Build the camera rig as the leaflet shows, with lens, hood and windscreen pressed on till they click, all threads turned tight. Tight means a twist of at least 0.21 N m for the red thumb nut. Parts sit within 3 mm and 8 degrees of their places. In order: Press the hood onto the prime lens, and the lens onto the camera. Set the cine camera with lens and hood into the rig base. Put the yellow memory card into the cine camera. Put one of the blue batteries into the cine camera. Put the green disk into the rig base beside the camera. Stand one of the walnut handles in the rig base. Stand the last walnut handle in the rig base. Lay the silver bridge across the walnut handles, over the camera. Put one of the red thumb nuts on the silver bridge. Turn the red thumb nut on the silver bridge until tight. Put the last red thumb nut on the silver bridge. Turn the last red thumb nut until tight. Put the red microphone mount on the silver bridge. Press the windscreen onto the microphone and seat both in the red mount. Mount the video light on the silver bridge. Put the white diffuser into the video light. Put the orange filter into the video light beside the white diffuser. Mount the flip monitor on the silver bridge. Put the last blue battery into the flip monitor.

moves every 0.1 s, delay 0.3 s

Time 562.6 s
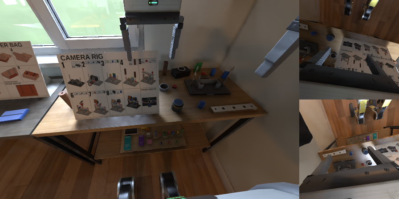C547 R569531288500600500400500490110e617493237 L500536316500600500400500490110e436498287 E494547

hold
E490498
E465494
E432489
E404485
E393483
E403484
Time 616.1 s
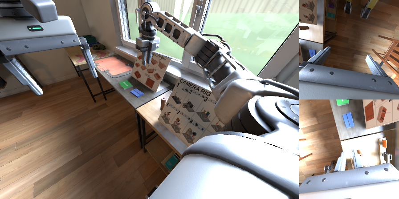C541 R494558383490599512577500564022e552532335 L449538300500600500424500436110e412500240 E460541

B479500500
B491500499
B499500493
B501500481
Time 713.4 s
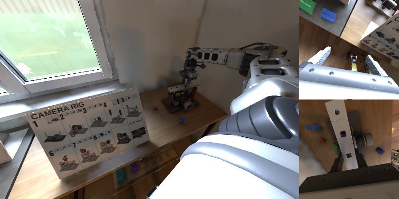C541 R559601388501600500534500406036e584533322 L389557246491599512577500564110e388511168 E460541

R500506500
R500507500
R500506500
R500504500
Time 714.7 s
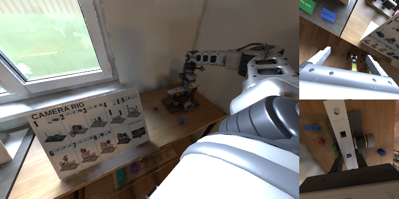C541 R559605388501600501535500406036e583533322 L389557246491599512577500564110e388511169 E460541

hold
hold
R500506500
R500500500
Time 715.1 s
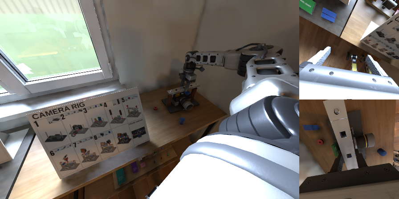C541 R559605389500600501535500406036e583533323 L389557246491599512577500564110e388511169 E460541

R500494500
R500488500
R500482500
R500476500
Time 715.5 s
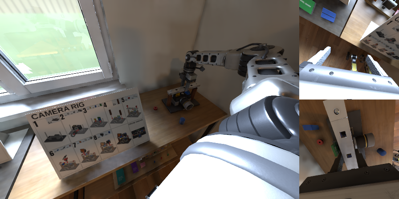C541 R559605388501600500534499406036e583533322 L389557246491599511577500564110e388511168 E460541

R500475500500501501500
R500487500499501503500
R500494501
hold
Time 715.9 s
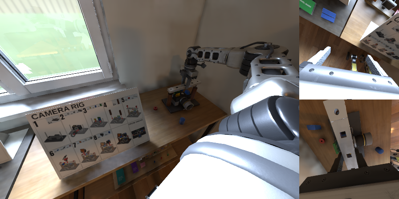C541 R559600388500600500535500406036e584533322 L389557246491599512577500564110e388511169 E460541

hold
hold
hold
hold
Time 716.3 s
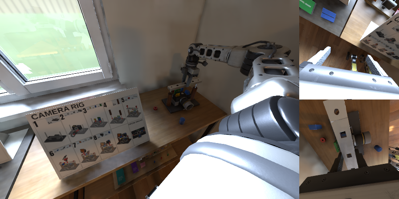C541 R559596388497600499534500406036e585532321 L389557246491599512577500564110e388511168 E460541

hold
R500502500
R501505500
R501506500
R500505500
R500504500
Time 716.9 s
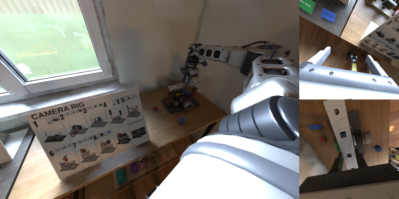C541 R559597388498600499534500406036e585532321 L389557246491599512577500564110e388511168 E460541

R500504500
R500505500
R500505500
R500503500
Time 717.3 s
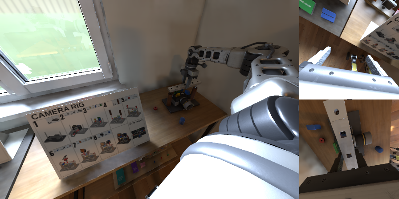C541 R559599388497600499534500406036e585533321 L389557246491599512577500564110e388511168 E460541

hold
hold
R500503500
R500506500
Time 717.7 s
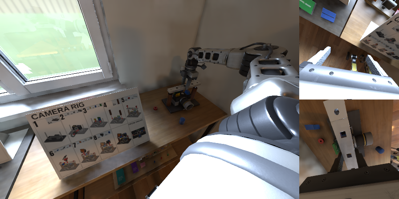C541 R559601388497600499534500406036e584533321 L389557246491599512577500564110e388511168 E460541

R500507500
R500507500
R500506500
hold
hold
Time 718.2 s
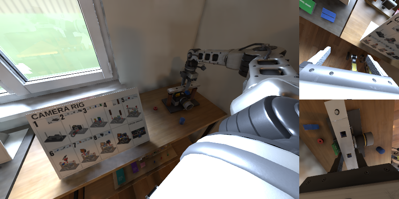C541 R559603388497600499534500406036e584533322 L389557246491599512577500564110e388511168 E460541

R501504502
R501503502499500500500
hold
R500499500
R499499498501501499500
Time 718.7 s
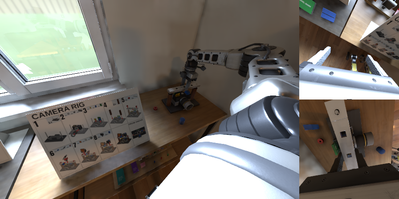C541 R559603388497600499534500406036e584533322 L389557246491599512577500564110e388511169 E460541

R498500498
R500501499
R500502501
hold
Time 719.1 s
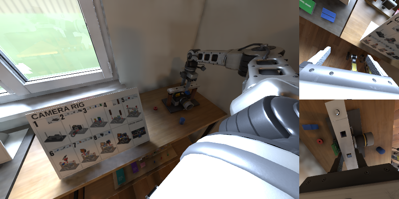C541 R559604388497600499534500406036e584533322 L389557246491599512577500564110e388511168 E460541

hold
hold
R501504500
R501508500
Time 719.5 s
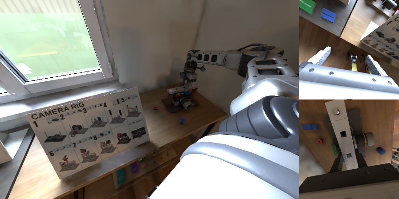C541 R559605388497600498534499406036e583534322 L389557246491599512577500564110e388511168 E460541

R500508500
R500506500
hold
hold
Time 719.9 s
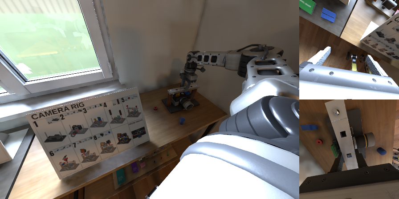C541 R559606388497600499534500406036e583534322 L389557246491599512577500564110e388511168 E460541

hold
R500504500499500500512
hold
hold
hold
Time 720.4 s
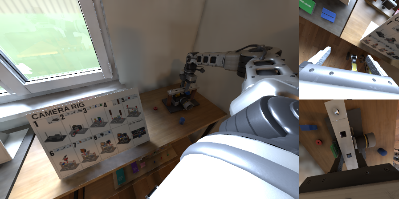C541 R559607388498600499534500406036e583534323 L389557246491599512577500564110e388511169 E460541

hold
hold
R500494500
R500482500
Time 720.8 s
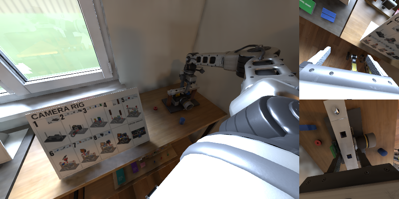C541 R559608388498600498534499406048e583534323 L389557246491599512577500564110e388511168 E460541

R491472497501495500500
R474466491501486500500
R459470486500475500500
R451481483501467500500
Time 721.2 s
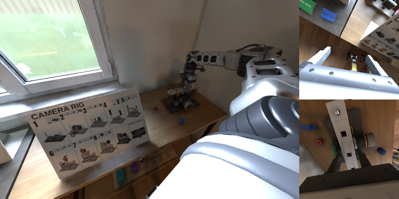C541 R559606388498600498534499406048e583534322 L389557246491599512577500564110e388511168 E460541

R448493482501462500500
R449500482501460500500e483490510
R452508483500460500500e481493511
R456516485500461500500e480498511
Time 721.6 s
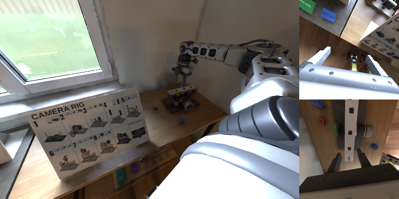C541 R543593382498600499564501423048e583531322 L389557246491599512577500564110e388511168 E460541

R462530486501461500500e478502512
R468541489501461500500
R477549492500462500500
R486556495500465500500
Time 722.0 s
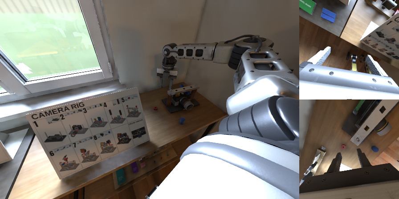C541 R522596375499600499597500474048e575529327 L389557246491599512577500564110e388511169 E460541

R493553497500475500500
R497542499501488500500
R499526500501497501500
R501511501
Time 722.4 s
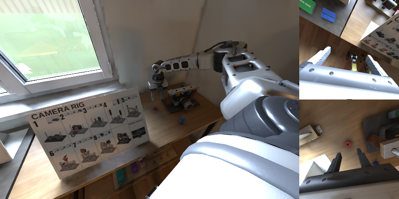C541 R512613371500600499597500525048e565534332 L389557246491599512577500564110e388511168 E460541

hold
R500499500500500500500
hold
hold
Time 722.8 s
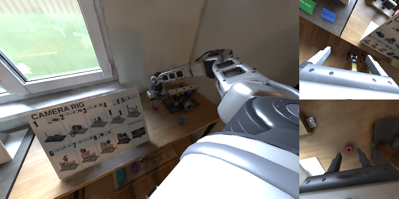C541 R510630371500600500591500541048e561539333 L389557246491599512577500564110e388511168 E460541

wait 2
R499508501
R499517501
R499519500
R500515500
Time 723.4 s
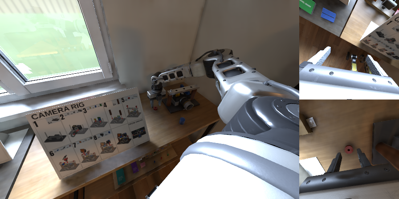C541 R510630371500600500591500541048e561539333 L389557246491599512577500564110e388511168 E460541

R500508500
R500503500
hold
hold
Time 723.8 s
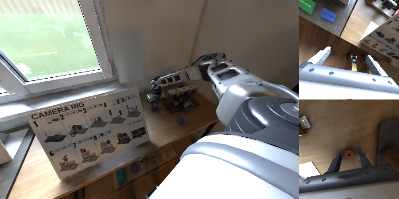C541 R510636371500600500591500541048e558542334 L389557246491599512577500564110e388511168 E460541

R500500500500500500476
hold
hold
hold
hold
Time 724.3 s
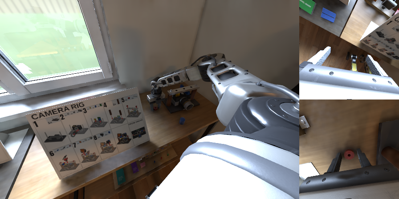C541 R510637371500600500591500541039e557543334 L389557246491599512577500564110e388511168 E460541

hold
R500487500e503490500
R500475500500498500500
R500469500500485500500
R501468500500471500500
R501471500500464500500
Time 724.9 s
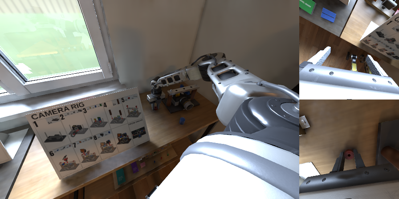C541 R510637371500600500591500541028e558541334 L389557246491599512577500564110e388511168 E460541

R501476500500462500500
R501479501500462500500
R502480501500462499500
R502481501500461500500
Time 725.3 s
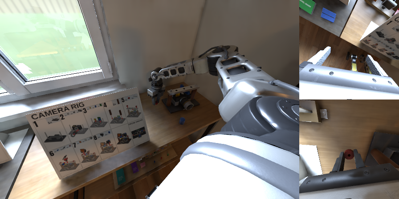C541 R510622371500600500570500571028e563536332 L389557246491599512577500564110e388511168 E460541

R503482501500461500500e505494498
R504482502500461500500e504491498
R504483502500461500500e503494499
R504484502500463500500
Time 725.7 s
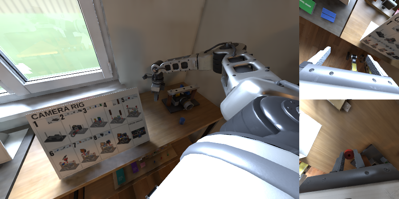C541 R511613371500600500519500598028e566534331 L389557246491599512577500564110e388511168 E460541

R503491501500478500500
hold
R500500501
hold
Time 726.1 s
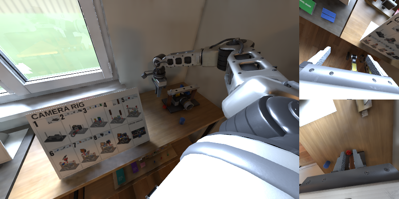C541 R513605372499600500462499592024e569531330 L389557246491599512577500564110e388511168 E460541

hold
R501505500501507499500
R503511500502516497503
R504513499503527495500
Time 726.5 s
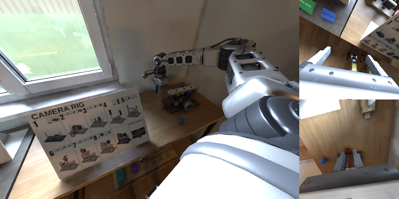C541 R513604372500600500456500590024e569531330 L389557246491599512577500564110e388511168 E460541

R504512499504535494503
R504511500505538493500
R503510500507539494500
R503509500509539494500e488499504
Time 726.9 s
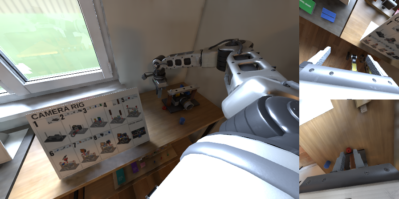C541 R514608372504600503479498598027e568532331 L389557246491599512577500564110e388511168 E460541

R504509500509539495505e488499504
R504508501511539496500e490500503
R504508500512538495500
R503507499513538496500
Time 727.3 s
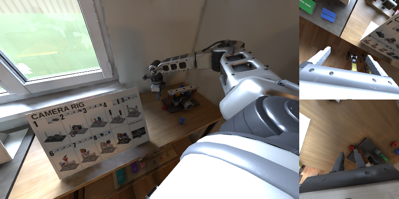C541 R516613372517598507536488593030e563532332 L389557246491599512577500564110e388511168 E460541

R503508500514538497505
R503508500515537497500
R503507500516537497500
R503507500517536497500
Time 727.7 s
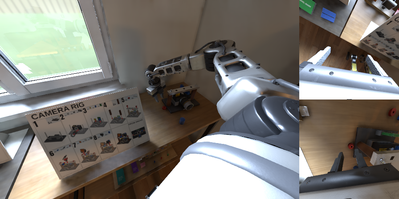C541 R517616372528595511579470554035e558533334 L389557246491599512577500564110e388511168 E460541

R504508500519536498505e486503502
R503508500520535498500
R503508500521534499500
R503508500522534499500
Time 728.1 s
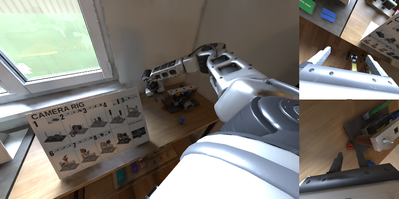C541 R519619372540591514592460496040e553535335 L389557246491599512577500564110e388511168 E460541

R503508500523533500500
R503509500524532500500
R504511499523531500503e492516499
R504513499518523500500
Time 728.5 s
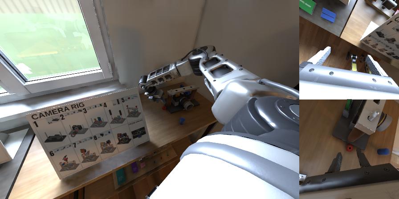C541 R520623372549585518577467446045e547538336 L389557246491599512577500564110e388511168 E460541

R503514499512515500500
R501508500506507500500
R500502500
hold
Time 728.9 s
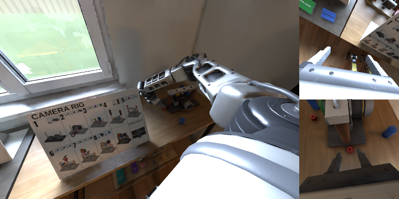C541 R522628372559578521539495408048e543544336 L389557246491599512577500564110e388511168 E460541

hold
hold
hold
hold
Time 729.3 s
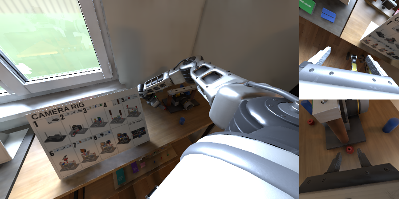C541 R522630372561576522534500406048e541545335 L389557246491599512577500564110e388511168 E460541

R505507502500500501500
R510515503
R512516503
R510513503
R506507502
hold
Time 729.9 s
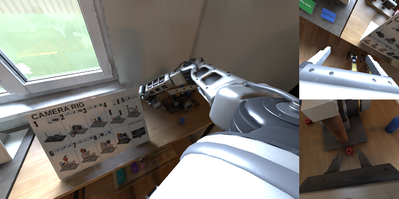C541 R524633373560577521534500406048e542547335 L389557246491599512577500564110e388511168 E460541

hold
R500500500501500500476
hold
hold
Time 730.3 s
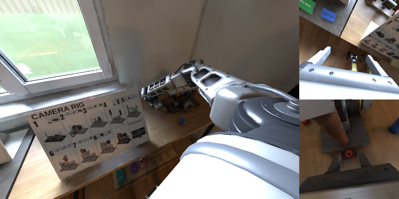C541 R527637373560577522534500406048e543549335 L389557246491599512577500564110e388511168 E460541

hold
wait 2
R499488499499500500500
R498476498497498499500
R503476493487491497500
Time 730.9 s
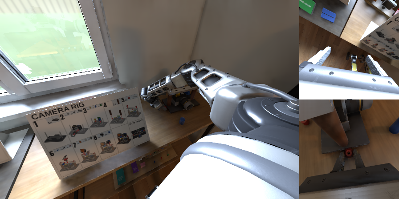C541 R527637373560577522534501406027e543549335 L389557246491599512577500564110e388511168 E460541

R509483486475483494500
R508491481469478493500
R503497478468477494500
R499500477468477496500
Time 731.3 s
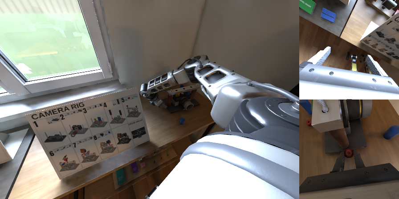C541 R527629372560577519539492408027e546544335 L389557246491599512577500564110e388511168 E460541

R497500478467477497500
R495500479467477499500
R494500480467477501500
R494500480467478502500
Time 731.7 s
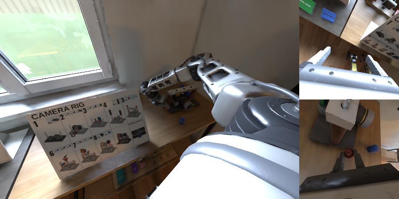C541 R529627363563577503564450441027e548543335 L389557246491599512577500564110e388511168 E460541

R494499480467478504500
R493500480467478506500
R494500480467479507500e493503500
R494501479467480508500
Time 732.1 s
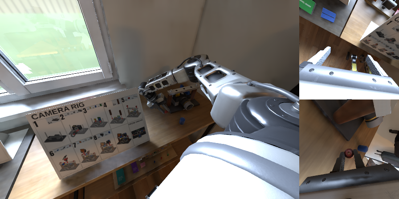C541 R527627355565575489575434489027e545545335 L389557246491599512577500564110e388511168 E460541

R494502478467480510500
R495505476467480512500
R497507475469482512500
R501511478478487509500
